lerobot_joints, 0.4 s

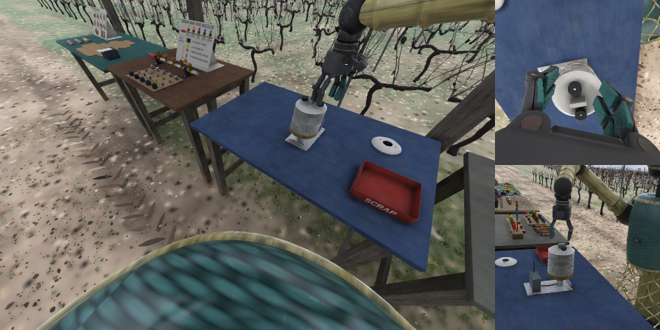R joints 130 18 55 86 -49 -77 5, 789 -4 250, 0 0 -100, -71 70 0, 73. Torso joints 512. Base. Camera 121 30 557, 60 26 -76, 40 -92 0
{"j1.pos": 130.4, "j2.pos": 17.7, "j3.pos": 54.7, "j4.pos": 85.7, "j5.pos": -49.1, "j6.pos": -76.6, "j7.pos": 5.0, "grip.pos": 66, "t1.pos": 512.0, "forward.pos": 0.0, "left.pos": 0.0, "turn_left.pos": 0.0}

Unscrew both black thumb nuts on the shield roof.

{"j1.pos": 129.1, "j2.pos": 18.1, "j3.pos": 54.3, "j4.pos": 87.0, "j5.pos": -50.7, "j6.pos": -74.5, "j7.pos": 5.8, "grip.pos": 33, "t1.pos": 512.7, "forward.pos": 0.0, "left.pos": 0.0, "turn_left.pos": 0.0}
